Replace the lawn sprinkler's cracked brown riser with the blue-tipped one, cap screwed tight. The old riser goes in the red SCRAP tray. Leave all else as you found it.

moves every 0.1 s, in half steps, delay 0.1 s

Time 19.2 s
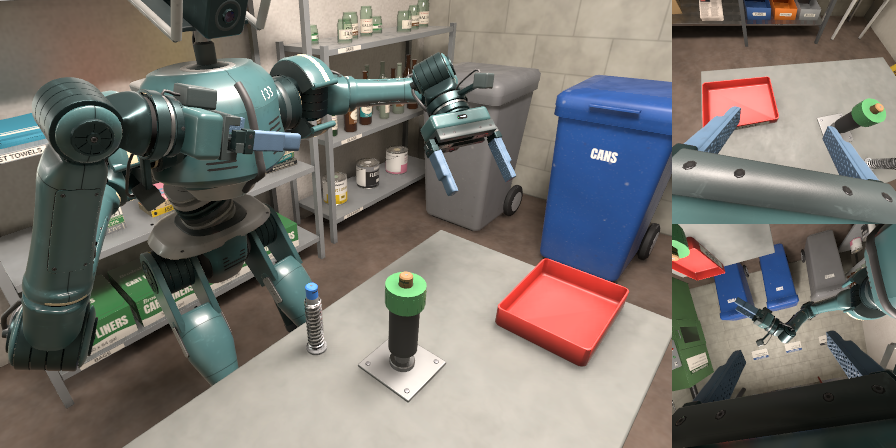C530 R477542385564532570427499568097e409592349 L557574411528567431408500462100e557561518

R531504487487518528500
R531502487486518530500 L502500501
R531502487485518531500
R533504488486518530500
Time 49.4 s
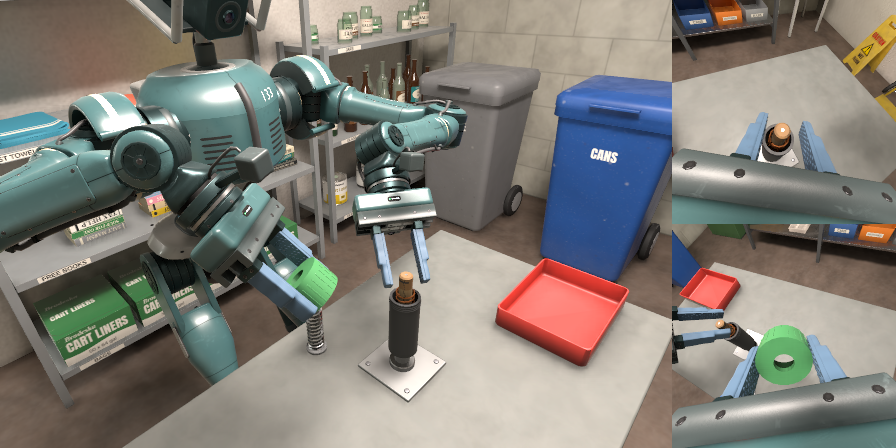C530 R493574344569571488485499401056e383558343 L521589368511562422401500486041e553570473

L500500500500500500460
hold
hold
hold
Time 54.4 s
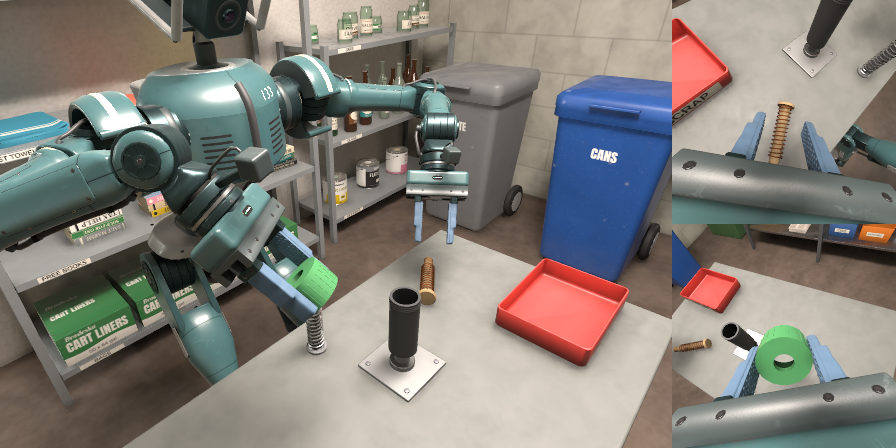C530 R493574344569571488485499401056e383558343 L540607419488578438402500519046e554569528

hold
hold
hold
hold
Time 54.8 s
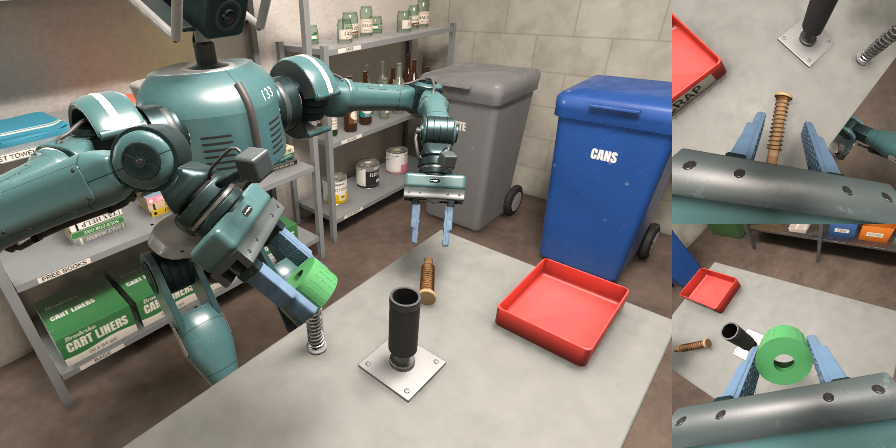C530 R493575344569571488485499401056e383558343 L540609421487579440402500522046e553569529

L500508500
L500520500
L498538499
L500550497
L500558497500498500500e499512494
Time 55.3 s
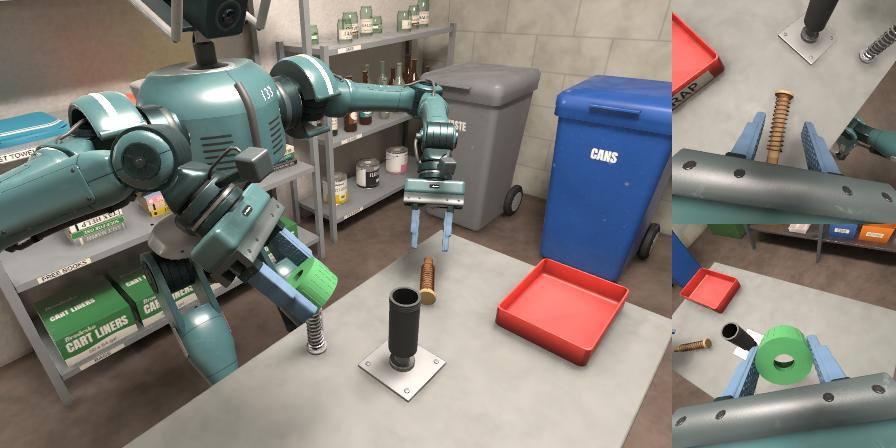C530 R493574344569571488485499401056e383558343 L540613421487579440402500522046e553570529

L500558500
L499552502
L500542500
L500528500
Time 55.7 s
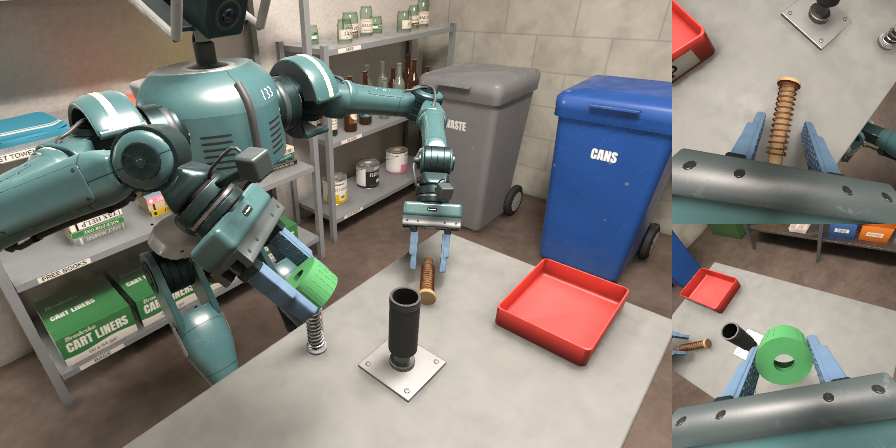C530 R493574344569571488485499401056e383558343 L540625421487579440402500521046e552573528

L500514500
hold
L500502500
L500500500500500500460
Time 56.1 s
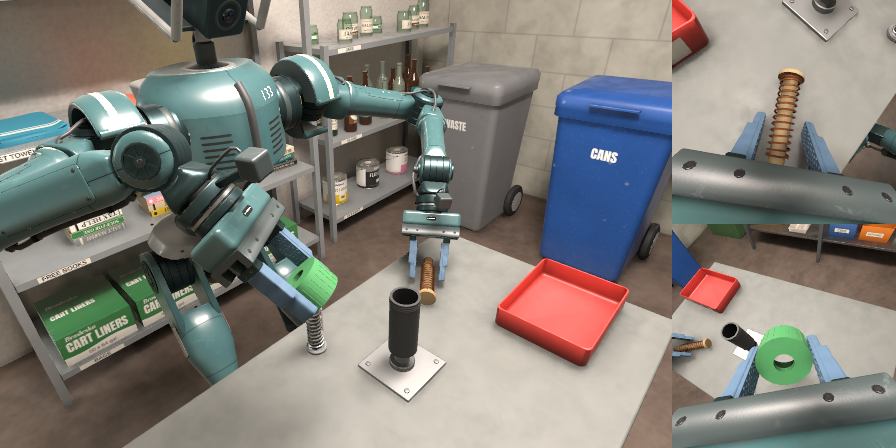C530 R493575344569571488485499401056e383558343 L539629420487579440402500521046e552575528

L500500500500500500460
L500500500500500500460
hold
hold
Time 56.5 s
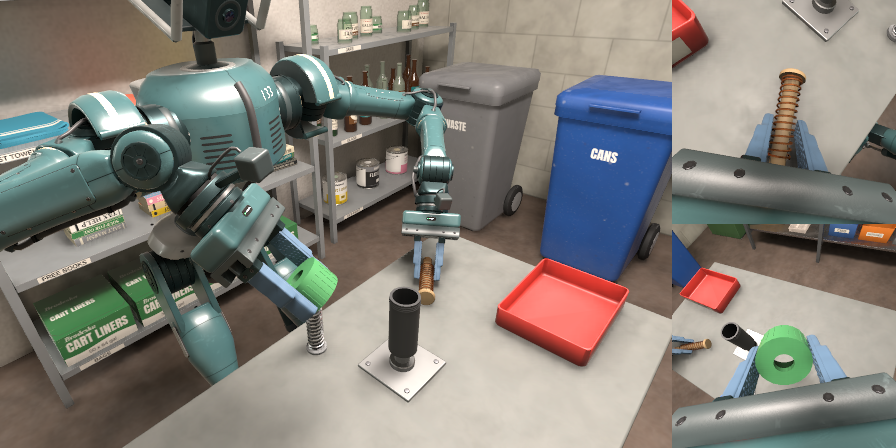C530 R493575344569571488485499401056e383558343 L539629420487579440402500521027e552575528

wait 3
L502492501
L502480501
L501458498
L501438498
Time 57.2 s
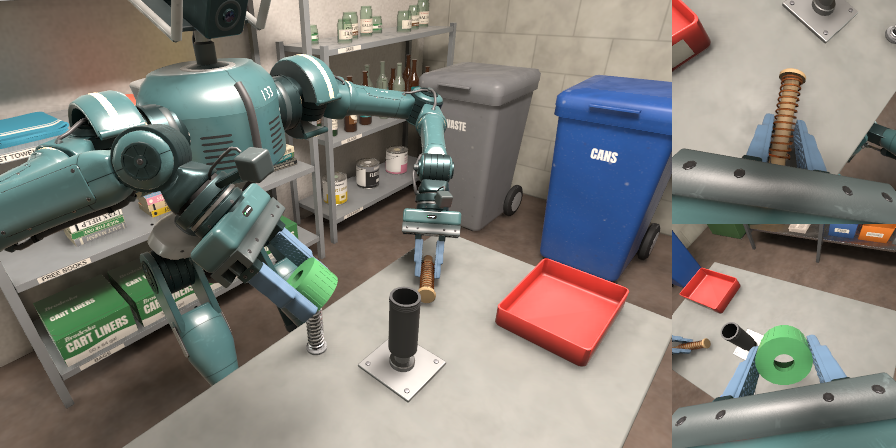C530 R493575344569571488485499401056e383558343 L540627421487579440402500521026e552574528

L509426495
L522426489
L549444478
L573464467
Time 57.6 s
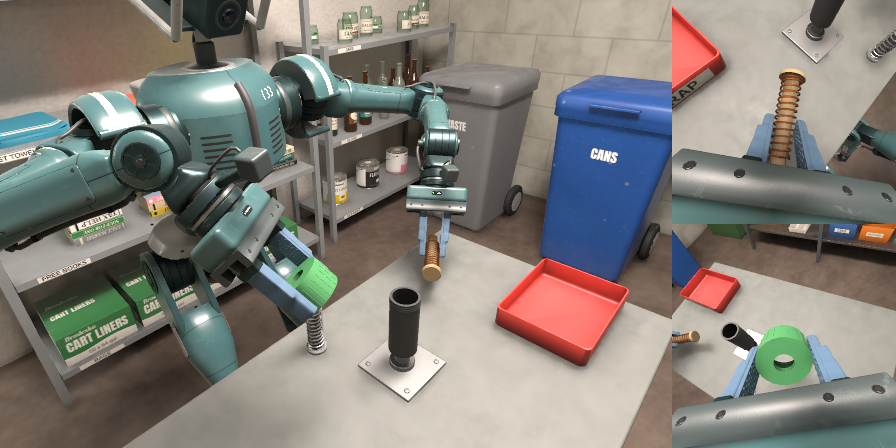C530 R493574344569571488485499401056e383558343 L542613420487579440402500521026e553570528

L592484459
L599494457e516498446
L602502456501500498500e514502442
L603504455e512506435
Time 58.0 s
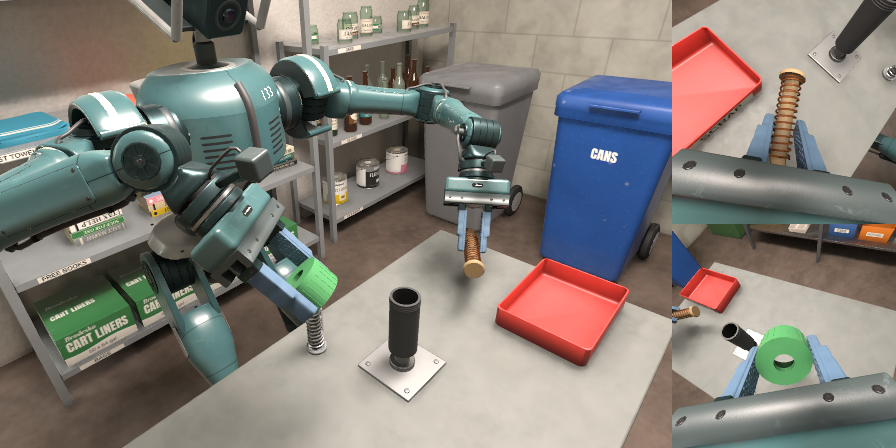C530 R493575344569571488485499401056e383558343 L559608412486579440402499521026e556570519

L603506455
L603504455
L597508460500502497500
L584510465
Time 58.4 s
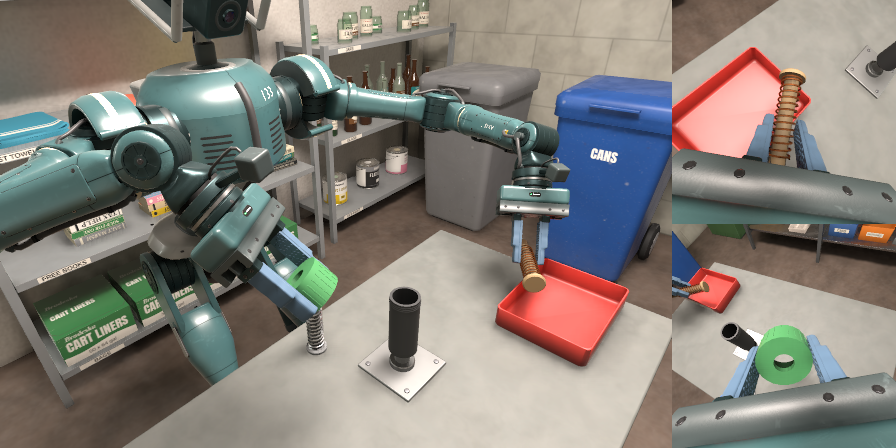C530 R493575344569571488485499401056e383558343 L581608402486579440402499522026e558571503

L550508479
L519504492
hold
hold
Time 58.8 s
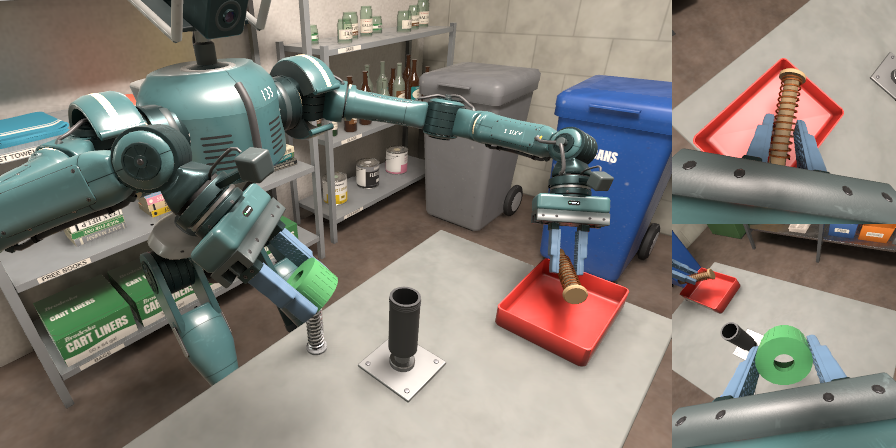C530 R493575344569571488485499401056e383558343 L593610397486579440403500523026e558571492

hold
hold
L508520496
L516542493
L512558494
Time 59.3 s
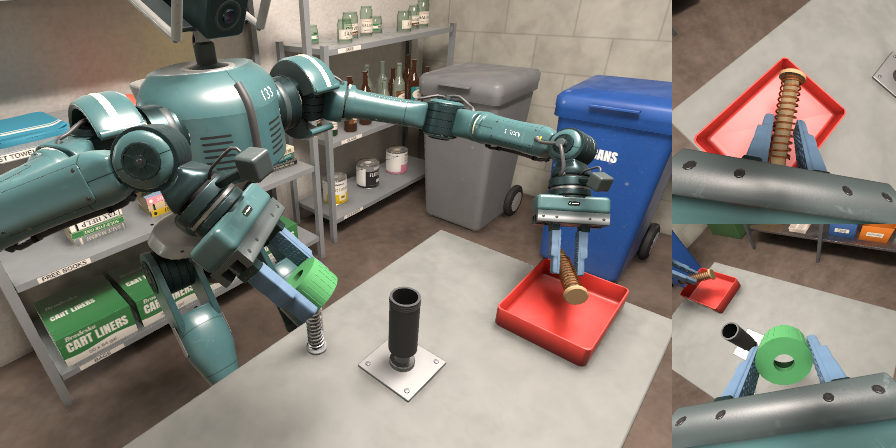C530 R493574344569571488485499401056e383558343 L593611397487579440403500522026e557572491

L504560498
L499554502
L499544502
L500528500
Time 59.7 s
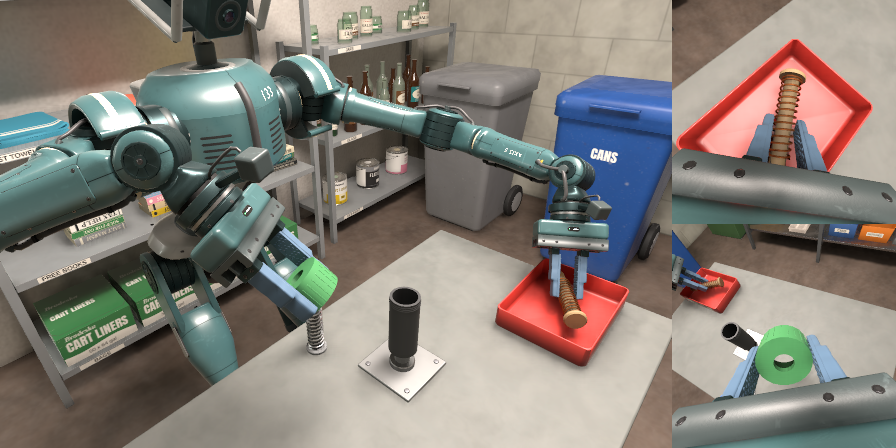C530 R493575344569571488485499401056e383558343 L595624396486579440402500522026e556577488

L500516500500500500518
hold
hold
hold
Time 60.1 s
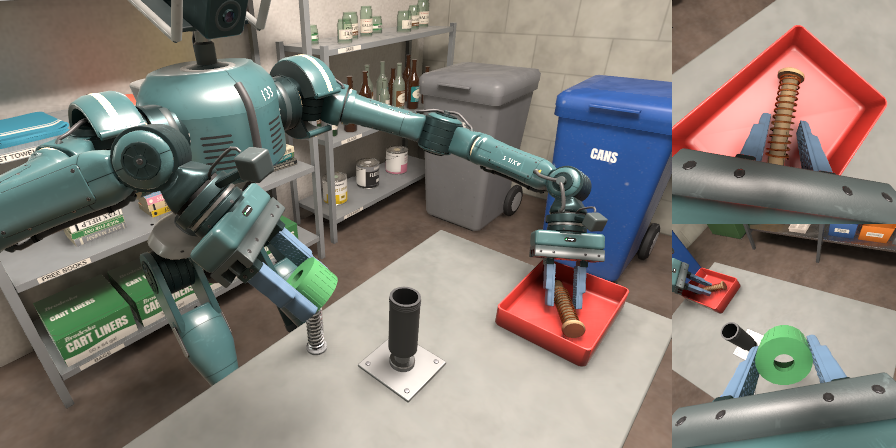C530 R493575344569571488485499401056e383558343 L595628396487579440402500522039e555579488

hold
hold
hold
hold
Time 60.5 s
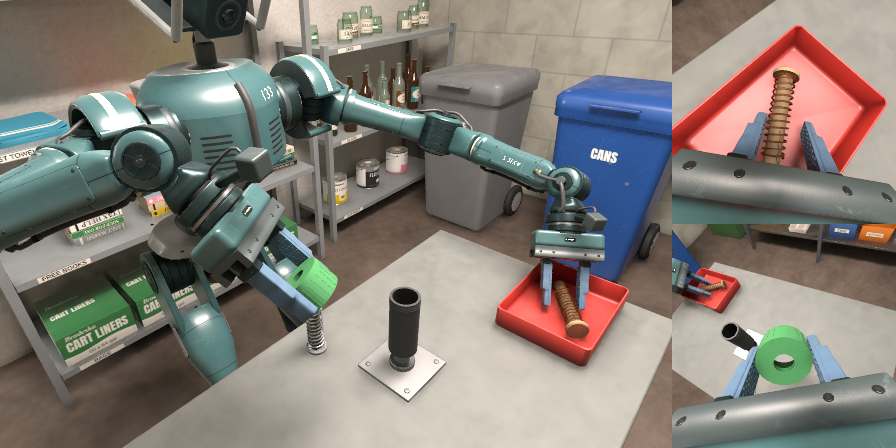C530 R493575344569571488485499401056e383558343 L595628396487579440402500522044e555579488

hold
hold
L500490500
L500476500
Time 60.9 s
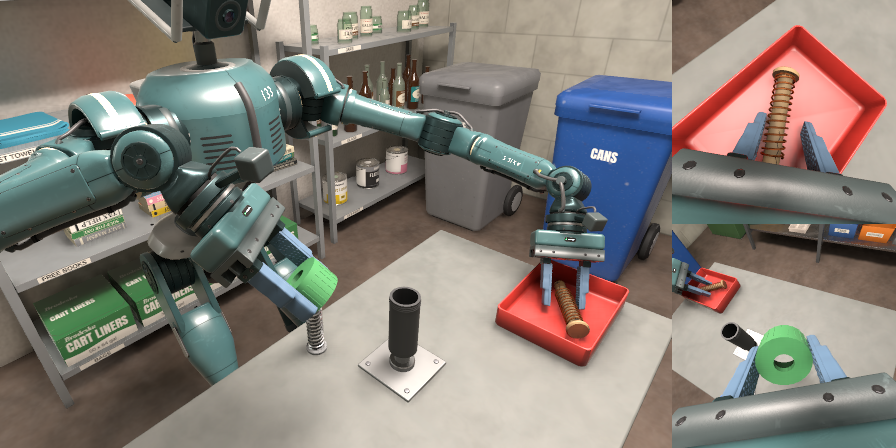C530 R493575344569571488485499401056e383558343 L595628396486579440402500522044e555579488

L500454500
L497438500
L480436496499500502500
L457446493499500502516
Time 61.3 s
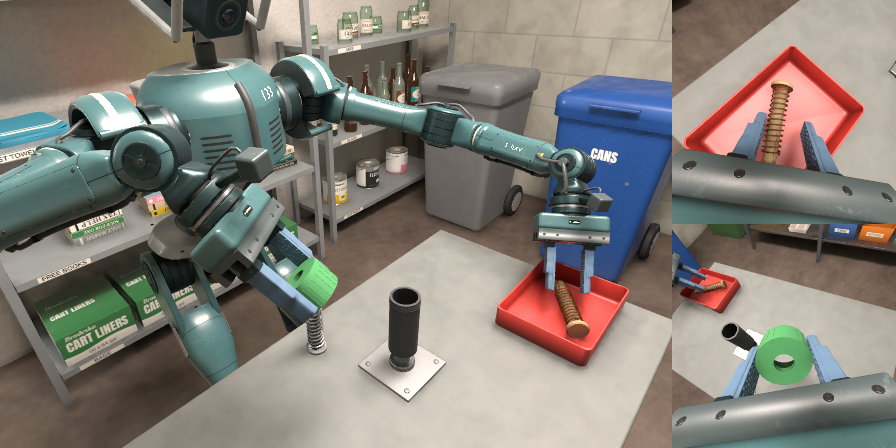C530 R493575344569571488485499401056e383558343 L594617396487579440403500522044e557575489

L431458490496498502500
L409468488494498501500
L396476488494500501500
L394474489493500502500
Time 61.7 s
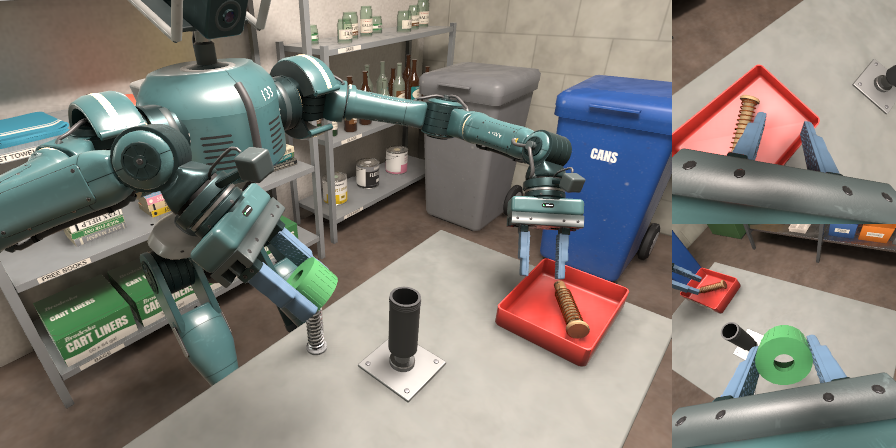C530 R493575344569571488485499401056e383558343 L578609394487577438402501521044e558573497

L395474487495500503500
L395474487495500503500
L395474487494500501500e502488507
L396474488494500501500
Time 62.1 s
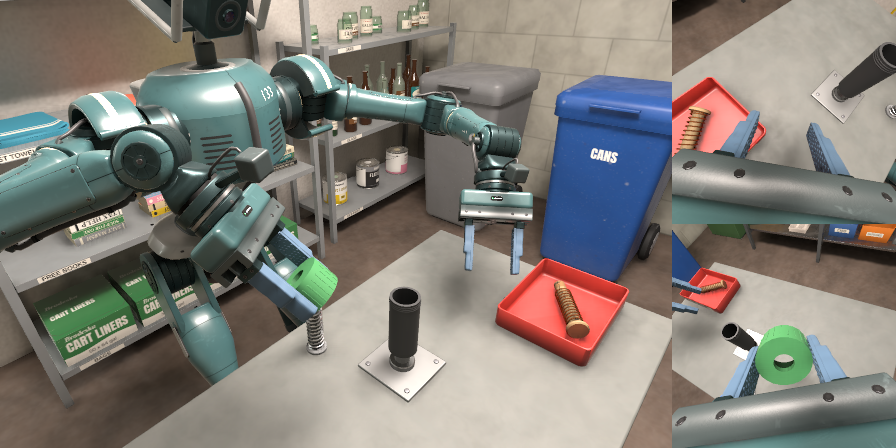C530 R493575344569571488485499401056e383558343 L556603392486574434402500521060e558572502

L395474487495498503500
L395474487495498503500
L395474487494500501500
L395472487494500501500
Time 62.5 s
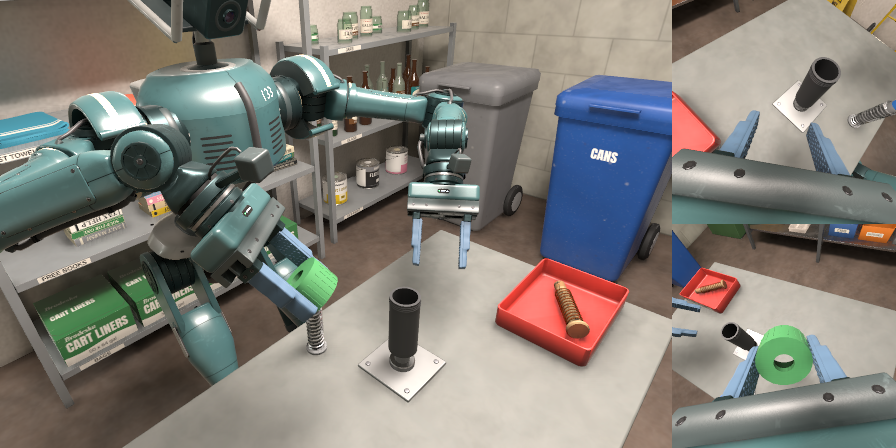C530 R493575344569571488485499401056e383558343 L534598390486571431402500520060e558570500

L396474488495500503500
L396474488495498503500
L395472487494498501500
L395472487494500501500e488492429
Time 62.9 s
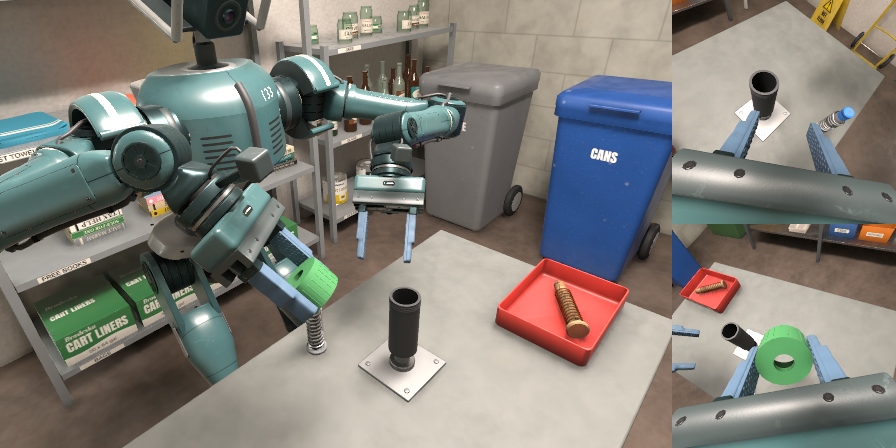C530 R493575344569571488485499401056e383558343 L512592387486568428402500519060e558570491

L399476488494500501500e483488425
L409478488494500501500
L429482492496500502500
L454488494
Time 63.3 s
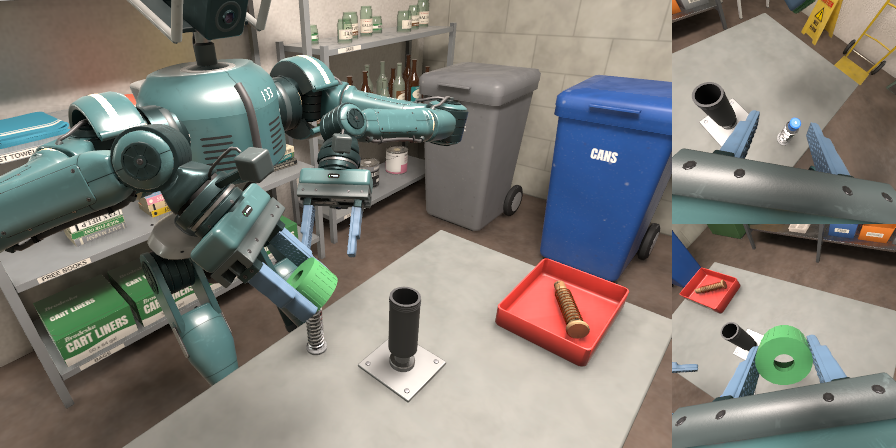C530 R493575344569571488485499401056e383558343 L491587385486566426402500519060e554568475

L478494498
hold
L500500500
hold
L500502500500500500482
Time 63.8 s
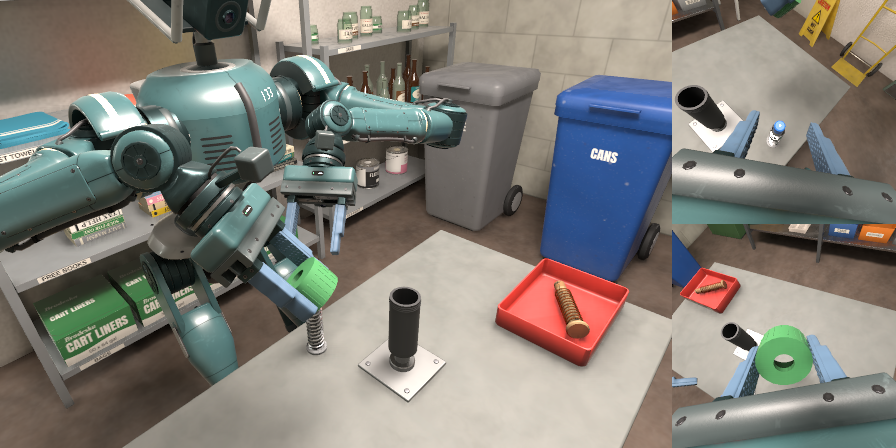C530 R493574344569571488485499401056e383558343 L487586384486565426402500519060e552568470

L500508497
L499516494
L497530487
L495540483
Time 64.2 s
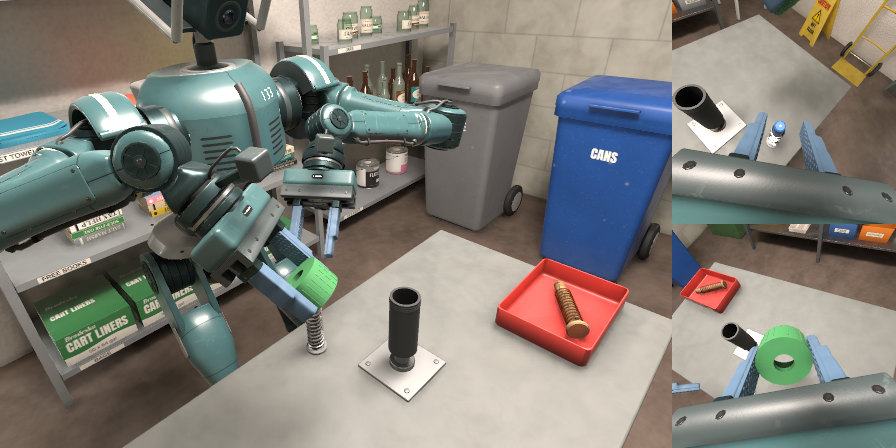C530 R493575344569571488485499401056e383558343 L487588384486565426402500519042e552569470

L494546482
L495544481
L497538485
L497528487
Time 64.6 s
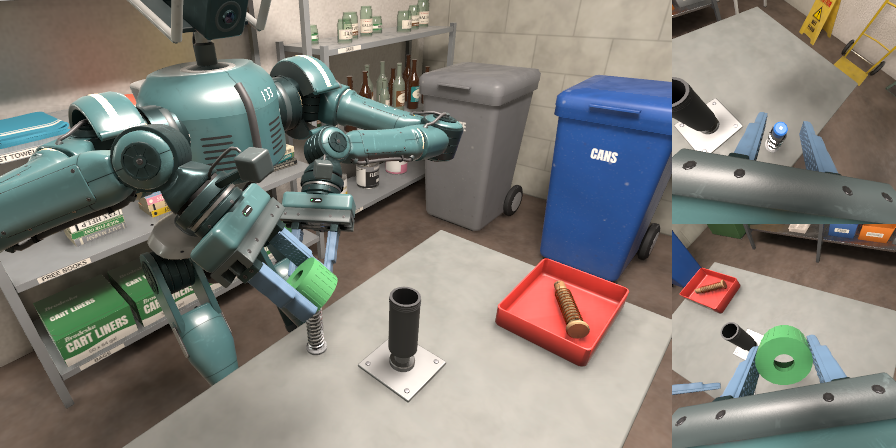C530 R493575344569571488485499401056e383558343 L486597380486565426402500519042e550575468

L498518493
L498512496
hold
hold
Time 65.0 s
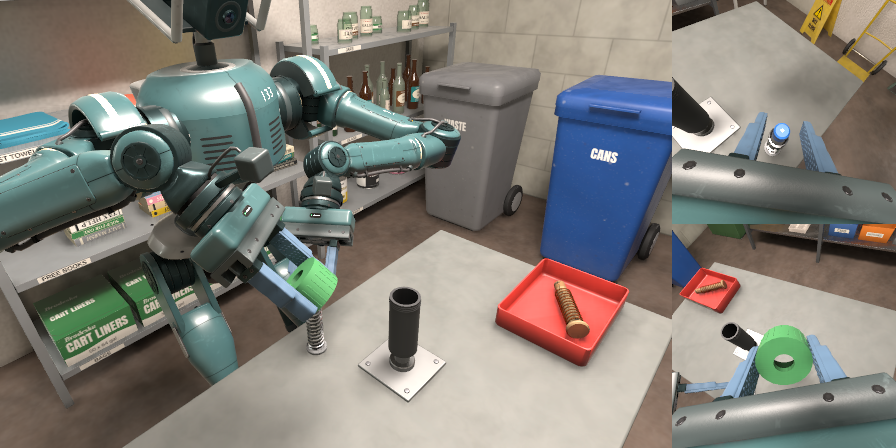C530 R493575344569571488485499401056e383558343 L485601378486565426402500519042e549578468

hold
L500500500498500499460
L500500500498500499460
L500500500500500500460
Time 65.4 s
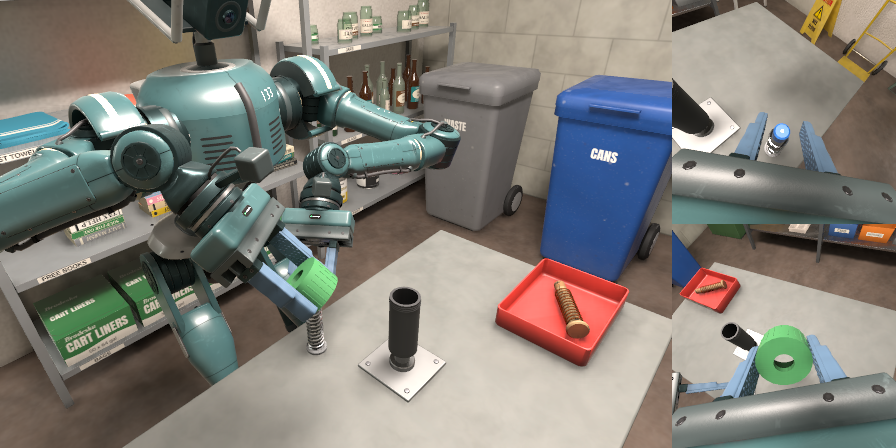C530 R493575344569571488485499401056e383558343 L485601378486565425402500519037e549578467

L500500500500500500467
hold
L500500500
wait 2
L500490500
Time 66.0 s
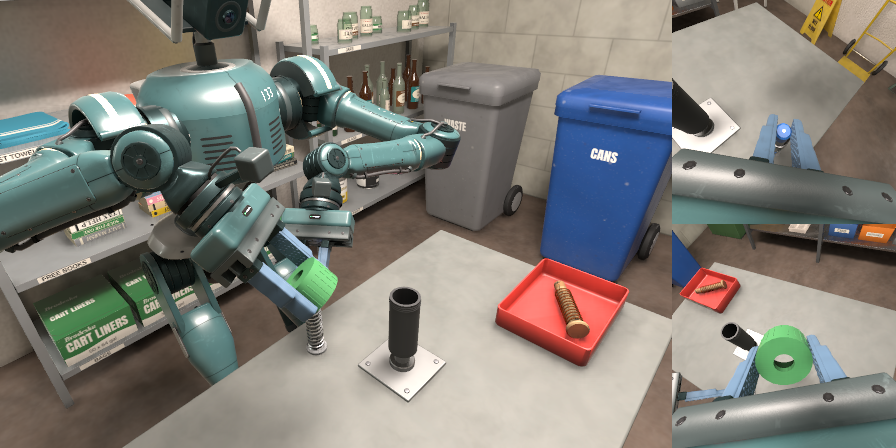C530 R493575344569571488485499401056e383558343 L485601378486565425402500519017e549578467

L501478498
L505452497500498500500e506462492
L514432496500496500500
L528412491500494500500
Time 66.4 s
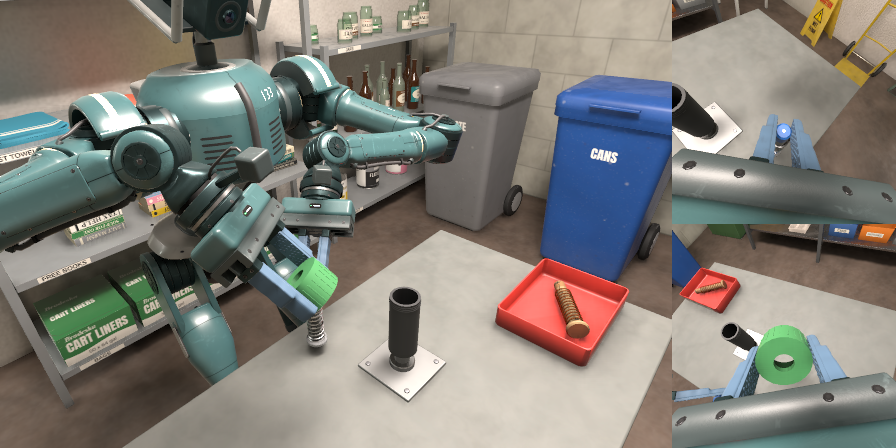C530 R493574344569571488485499401056e383558343 L486594377487565425402500518017e550575467

L538404487500490500500
L547398484500488500500
L549402483500486500500
L558414482500484500500
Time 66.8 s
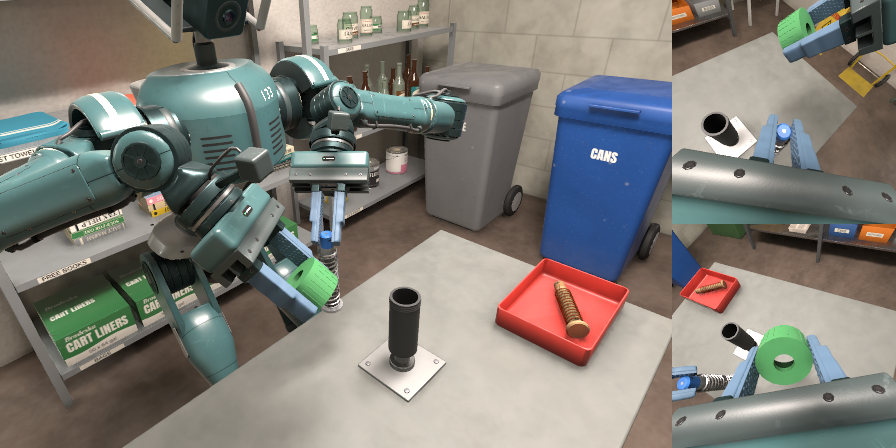C530 R493575344569571488485499401056e383558343 L494574375492565425401500511017e551563466

L565432480500480500500
L574462478498478499500
L581488476498476499500
L576504479498478499500
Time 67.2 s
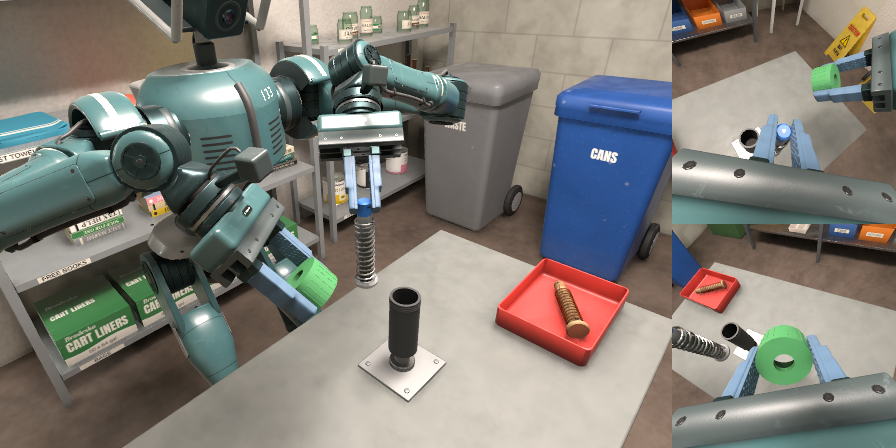C530 R493575344569571488485499401056e383558343 L508562371503565424400500497017e551555466

L562506483500484500500
L540506489500490500500
L521504494
L507504498
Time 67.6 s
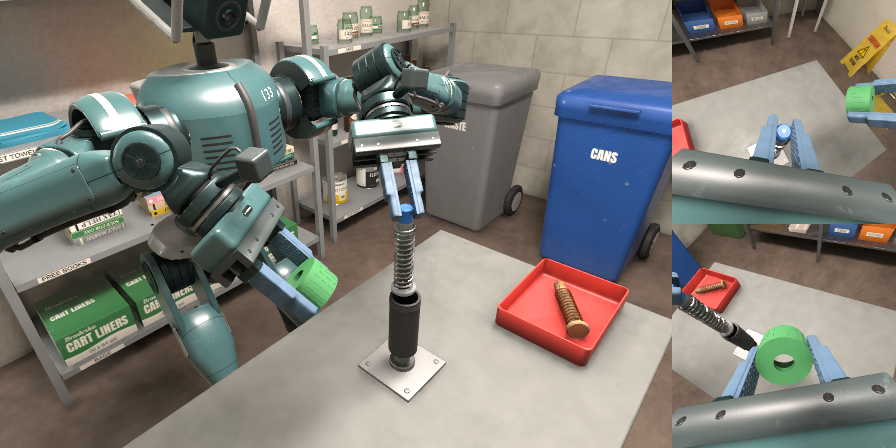C530 R493575344569571488485499401056e383558343 L520563367511565425401500486017e552555468

hold
L500500500
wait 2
L499500502
L499502502
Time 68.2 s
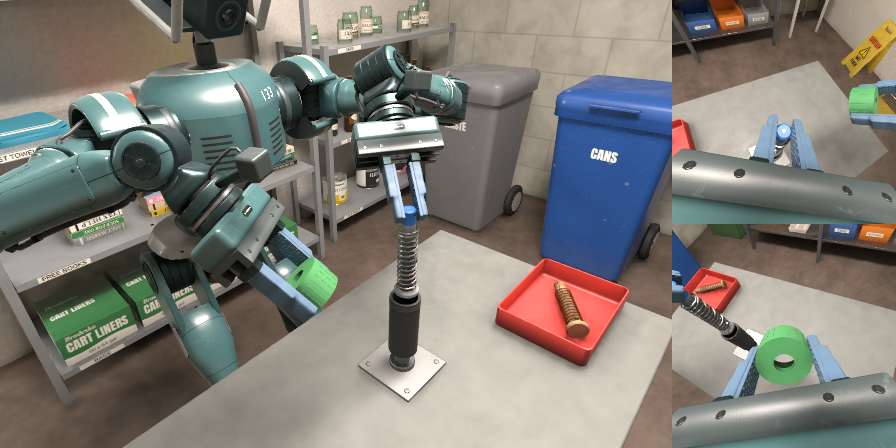C530 R493575344569571488485499401056e383558343 L520564367511565425401500486017e552556468

L499508502
L499512502e502500504
L499514502
L499514502
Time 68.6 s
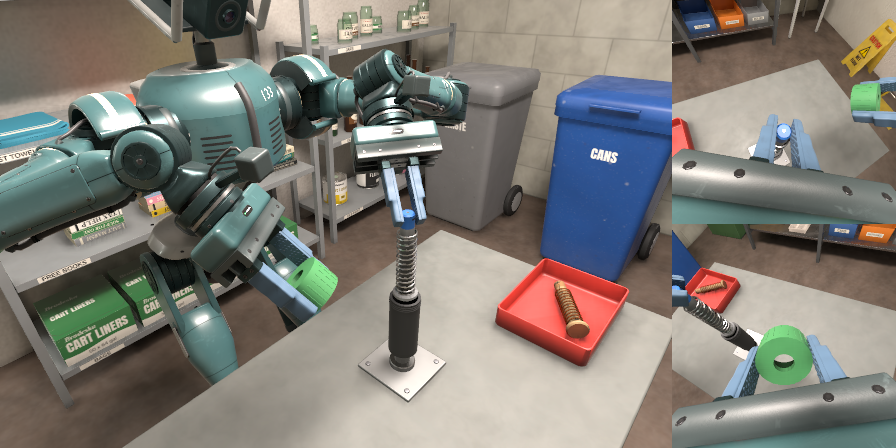C530 R493574344569571488485499401056e383558343 L520565367511565425401500486017e552556468

L500514500
L500508500
hold
hold
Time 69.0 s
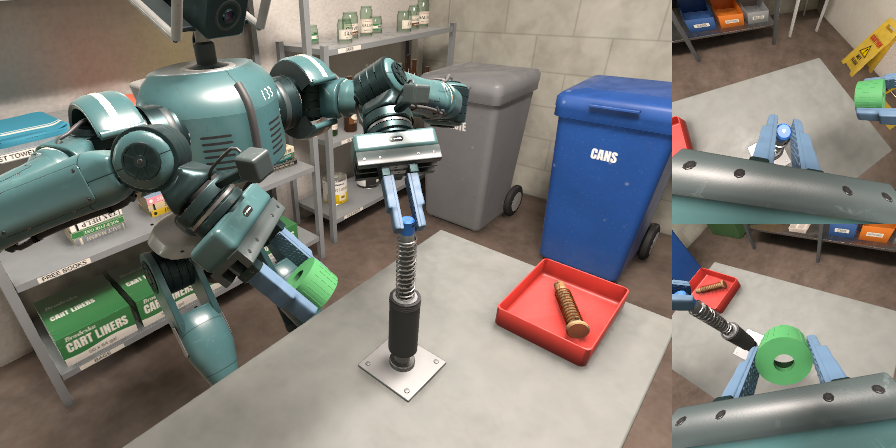C530 R493575344569571488485499401056e383558343 L520568368511565425401500486017e553557469

hold
L500508500
L500518500
L500536500
L502548501
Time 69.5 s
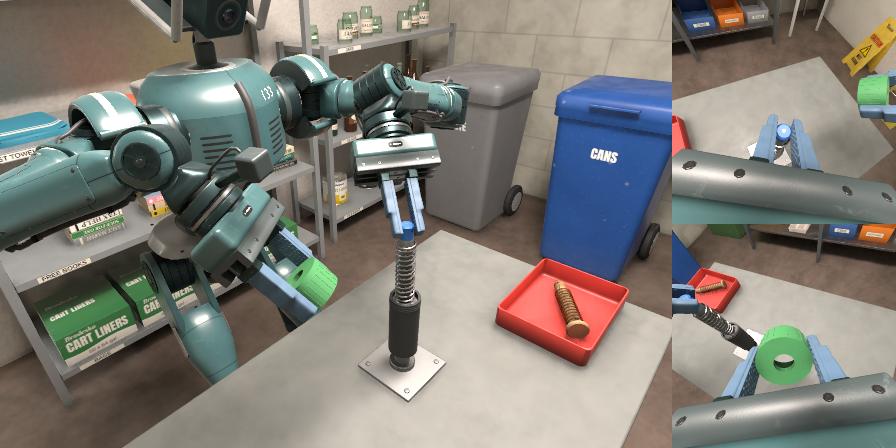C530 R493575344569571488485499401056e383558343 L520570368511565425401500486017e553558469

L502556501
L499558502
L499554502
L499548502
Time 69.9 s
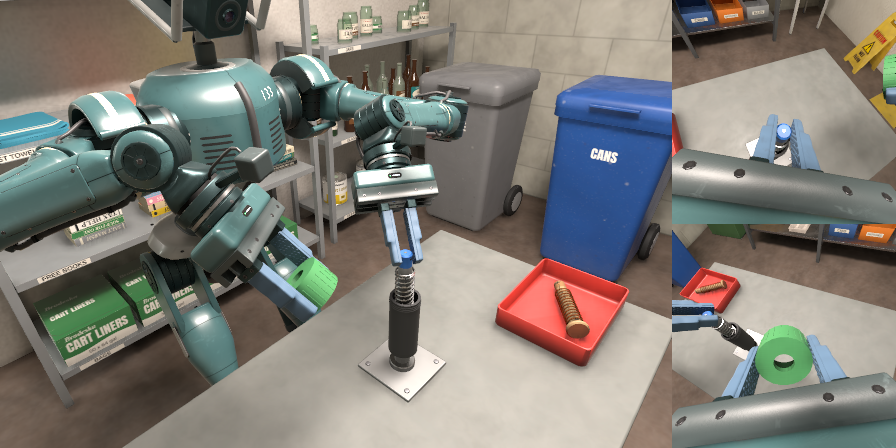C530 R493575344569571488485499401056e383558343 L520582368511565425401500486017e553565470

L499536502
L499526502
L500514500
L500508500500502500519
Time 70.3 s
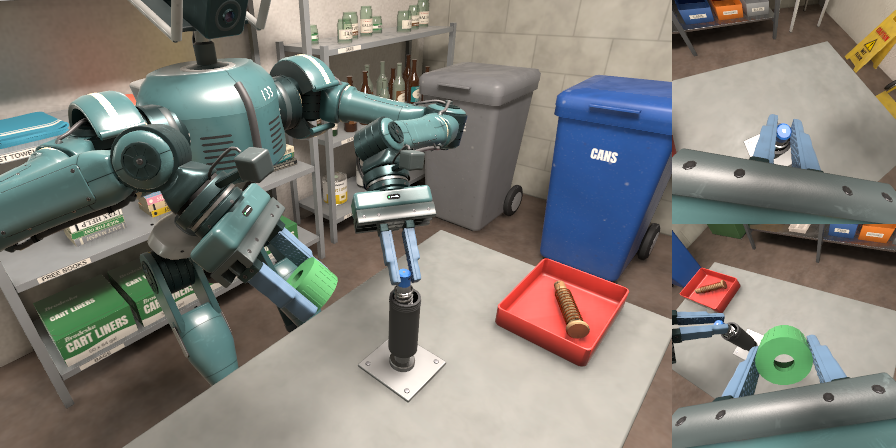C530 R493575344569571488485499401056e383558343 L520589368511565424401500486017e553569472

L500504500
L500502500500500500500
hold
hold
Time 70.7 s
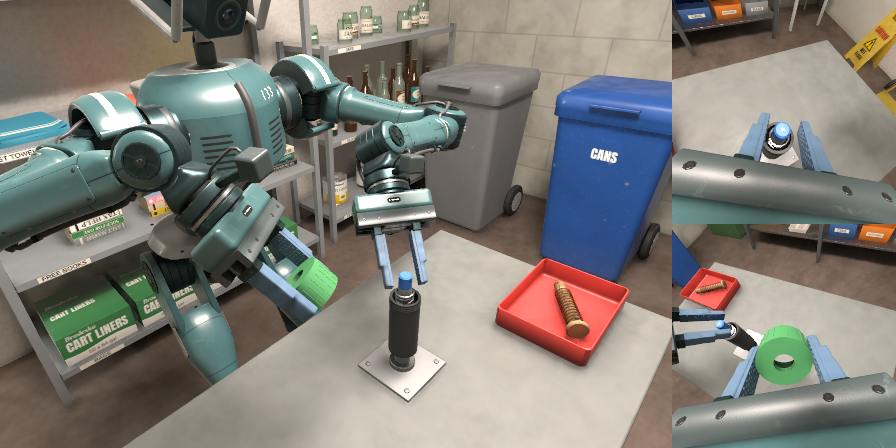C530 R493575344569571488485499401056e383558343 L520590368511565424401500486036e553570472

hold
R506502505501500506500 L499490504500500500524
R513506513501498511500 L498478512
R524510524504496521500 L499460520
R533514532505496529500 L503448528500498500500e510468516
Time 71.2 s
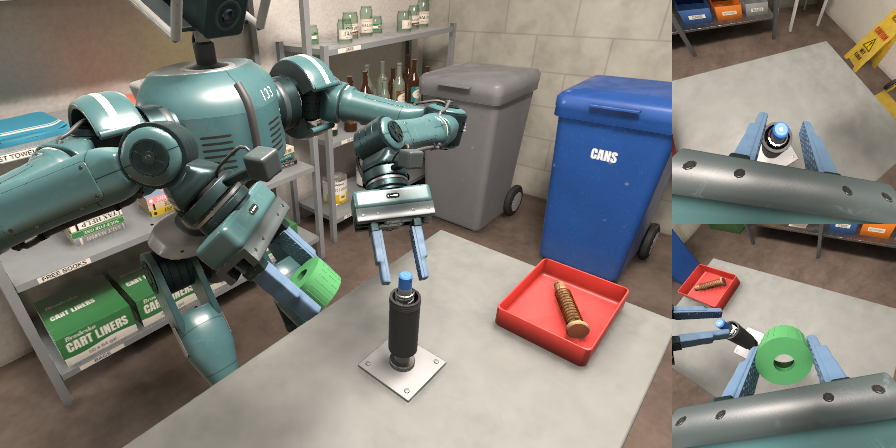C530 R494575345567574489486498401056e386557342 L520588369510564424401500486046e553569472

R540516540502494535500 L516448541502496501500e515466530
R541516541501494537500 L535458552502492501500e518474548
R540514543504494537500 L555472562502488501500
R540514540504496537500 L568480568502486501500
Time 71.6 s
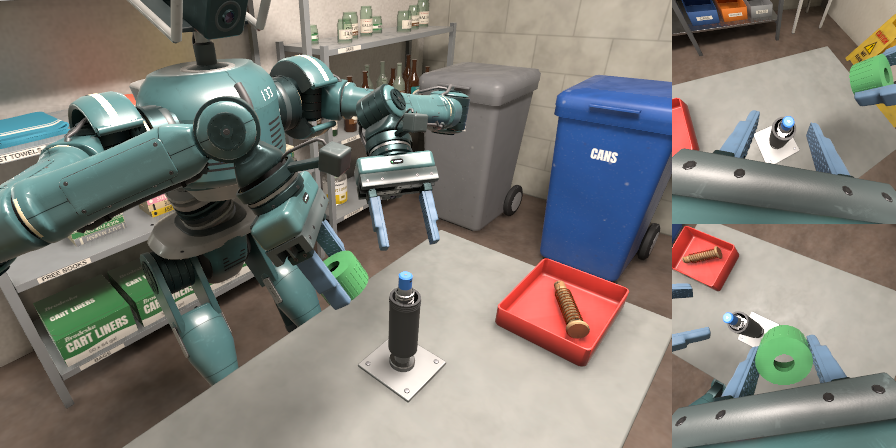C530 R502578353547588493490497401056e405553341 L523578377513565425401500483060e556563479

R540516540504494537500 L577488573503486500500
R541514541504494537500 L579488574503484500500
R540512540504496534500 L577488573502484501500
R540512540503496531500 L577488573502484501500
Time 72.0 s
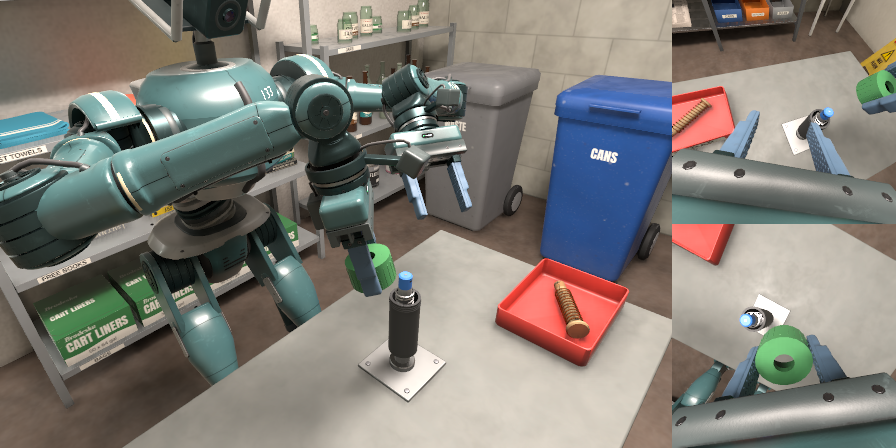C530 R510581362522597497495498400056e427548346 L539574392521566428404500473060e559562496

R540512537503496525500 L576490572502484501500
R536512535501496518500 L570490567502486501500e491486575
R528508525501498511500 L554492548500490500500e490486556
R519506518501500506500 L535494530501492498500e495496532
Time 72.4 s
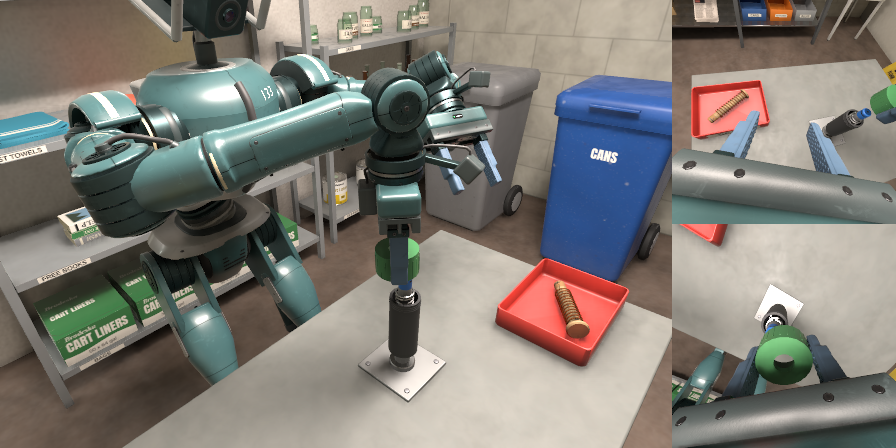C530 R519584370503600499498499400056e445546355 L555572407528567431407499462060e558560513

R509504508500500503500 L514498514
hold
L502498501
L500500500
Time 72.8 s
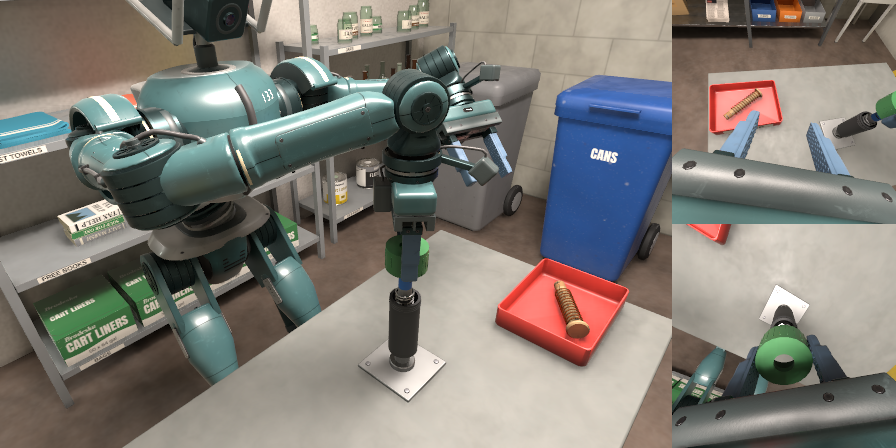C530 R521585372499600499498499400056e449546358 L559571411531567432409500459060e557560518

R501502498
R501506498
R500510500
R500520500
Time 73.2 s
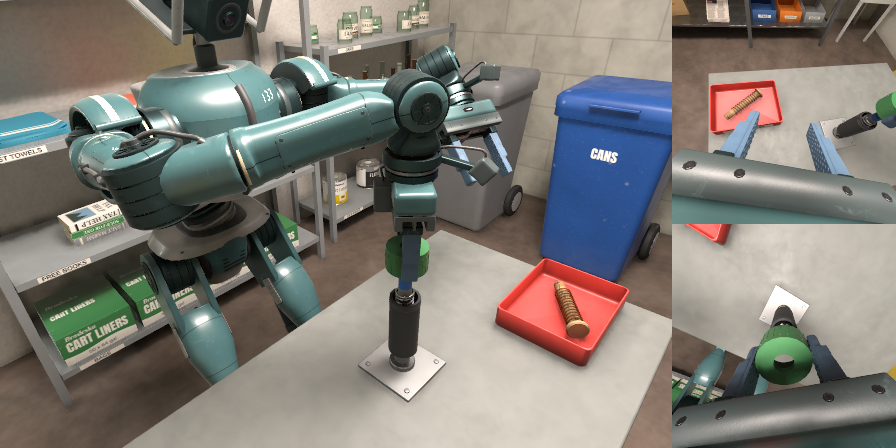C530 R521585372500600499498499400056e449546358 L559571411531567432409500459060e557560518

R501526498501500498500
R501530498
R500528500
R500528500
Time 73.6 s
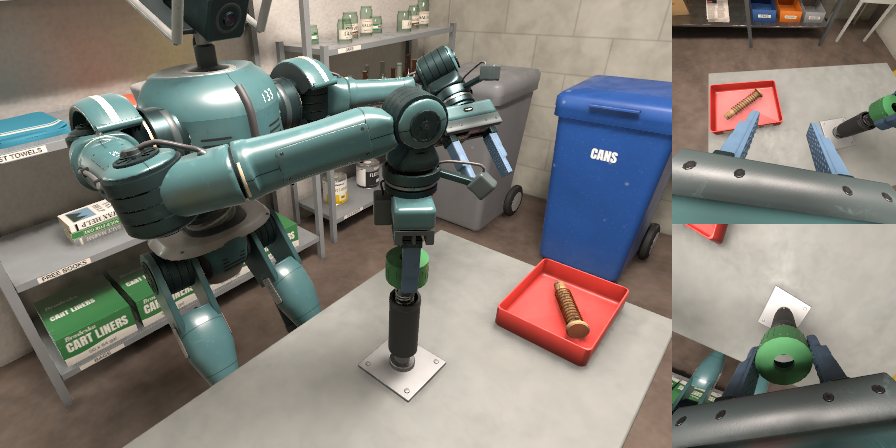C530 R521590372500600500498500400056e448549357 L559571411531567432409500459060e557560518

R500526500
R500524500
R500520500
R500516500
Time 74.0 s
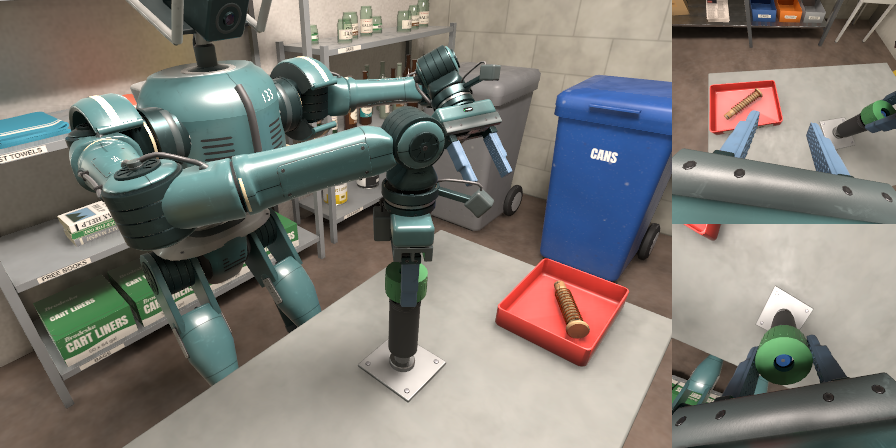C530 R521596372500600500498500400056e448552356 L559571411531567432409500459060e557560518

R500512500
R500508500
R501506498
hold
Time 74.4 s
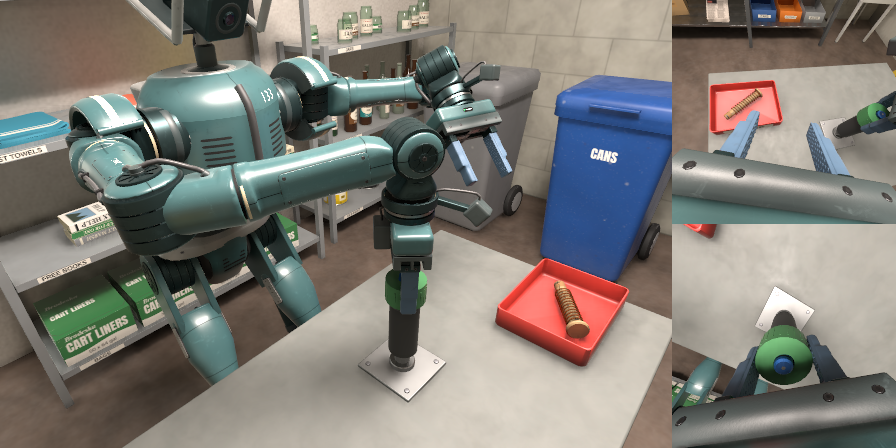C530 R521599372500600500498500400056e448553356 L559571411531567432409500459060e557560518

hold
hold
R501504498500546500500
R501504498500592500500
R501504498502612501500
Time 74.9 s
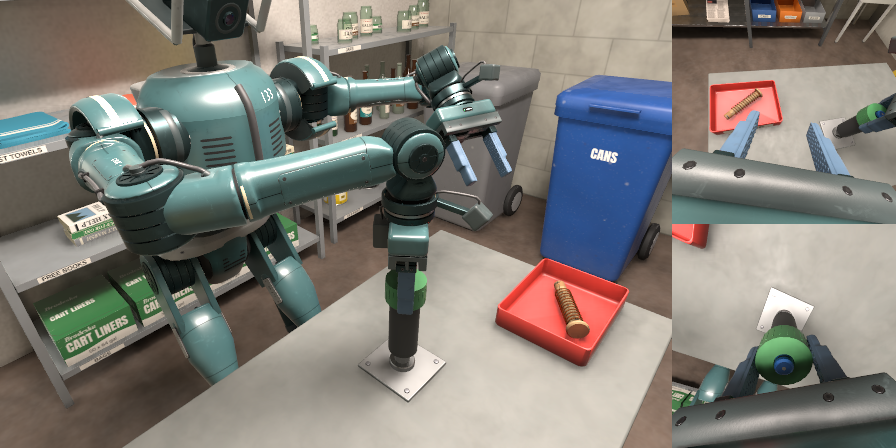C530 R521599372500600500477500403056e448553356 L559571411531567432409500459060e557560518

R501504498502614501500
R501504498500614500500
R501504498501614498500
R501504498501614498500
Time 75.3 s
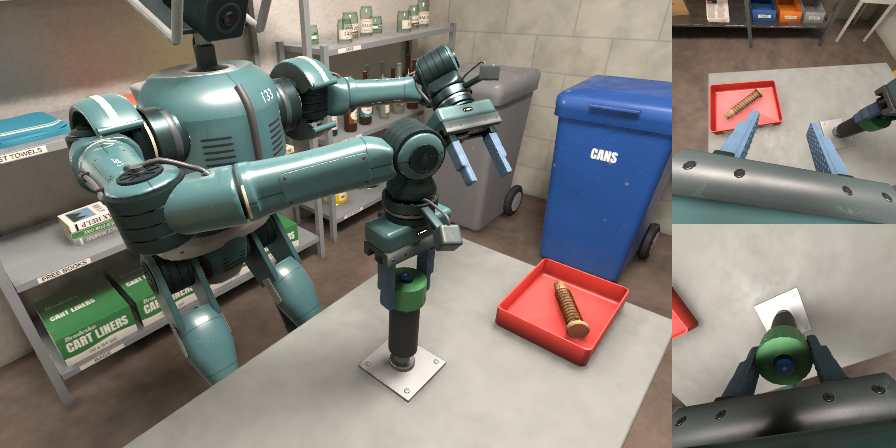C530 R521599372500600500413500450056e448553356 L559571411531567432409500459060e557560518

R501504498501614498500
R501504498501614498500
R501504498501614498500
R501504498501616498500
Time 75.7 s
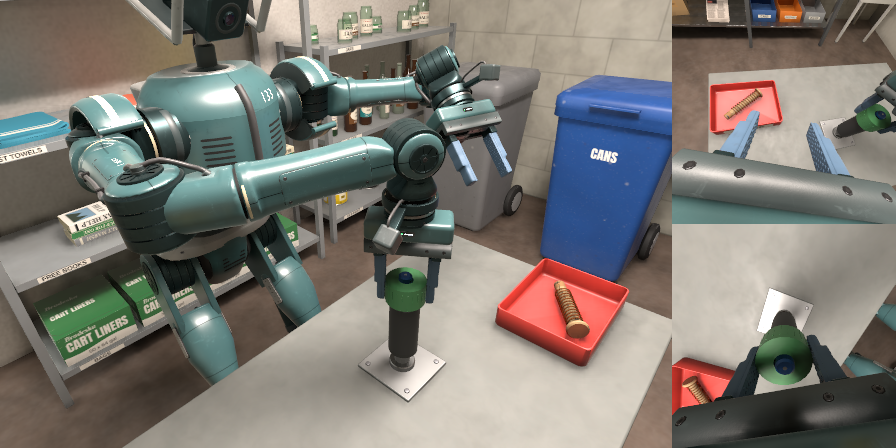C530 R521599372500600500404500529056e448553356 L559571411531567432409500459060e557560518

R501504498501616498500
R501504498501614498500
R501504498501614498500
R501504498501614498500
